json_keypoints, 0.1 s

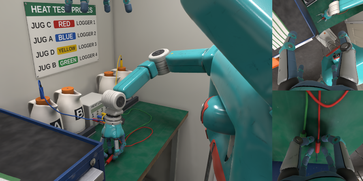R 452 -200 19, 2 17 -98, -59 80 13, 32, tips 0 -21 123, 23 0 123, 0 24 123, -24 0 123. L 417 -37 543, 0 0 -100, 0 -100 0, 126, tips 0 73 123, 73 0 123, 0 -73 123, -73 0 123. Base. Camera 230 468 532, 18 -92 -34, -98 -19 0
{"right": {"points": [450.4, -221.0, 136.9, 467.6, -221.2, 15.4, 436.8, -179.6, 22.1], "thumb": [0.0, -21.4, 123.2], "index": [23.0, 0.0, 123.0], "middle": [0.0, 24.1, 122.6], "ring": [-23.9, 0.0, 122.9]}, "left": {"points": [417.4, -36.4, 662.7, 417.5, -109.8, 542.9, 417.4, 36.3, 542.5], "thumb": [0.0, 72.7, 123.1], "index": [72.8, 0.0, 123.1], "middle": [0.0, -72.8, 123.1], "ring": [-72.8, 0.0, 123.1]}, "base": [0.0, 0.0, 0.000]}

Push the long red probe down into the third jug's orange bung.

{"right": {"points": [449.8, -220.3, 130.5, 464.8, -217.3, 9.5, 438.7, -182.0, 15.2], "thumb": [0.0, -16.4, 123.2], "index": [18.0, 0.0, 123.0], "middle": [0.0, 20.1, 122.6], "ring": [-19.9, 0.0, 122.9]}, "left": {"points": [417.2, -36.4, 662.7, 417.3, -109.8, 543.0, 417.2, 36.3, 542.5]}}
